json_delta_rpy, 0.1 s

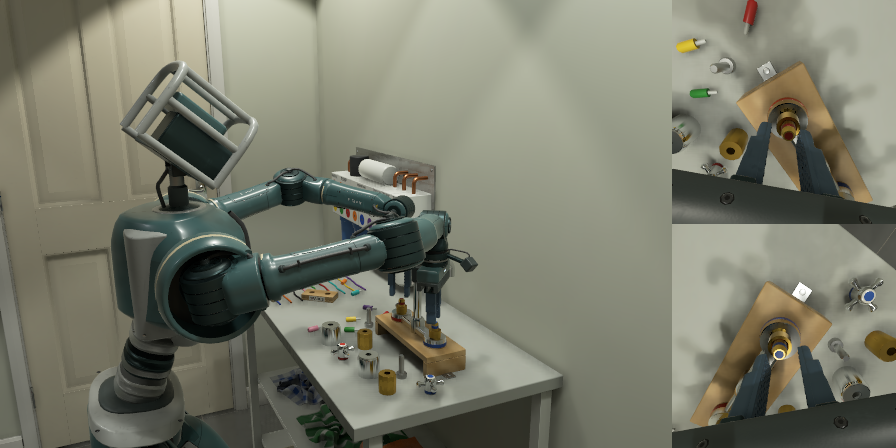R 550 -70 921, 0 -1 -100, -70 -72 1, 29. L 550 97 922, 0 0 -100, 74 -67 0, 26. Base. Camera -79 -1156 1444, 34 91 -24, 93 -35 -3

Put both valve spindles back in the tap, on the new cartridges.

{"right": {"position": {"x": -18.4, "y": -3.6, "z": -3.7}, "grip": 0.24}, "left": {"position": {"x": -10.0, "y": 18.8, "z": -3.5}, "rotation": {"roll": -0.1, "pitch": -0.1, "yaw": 1.9}}}
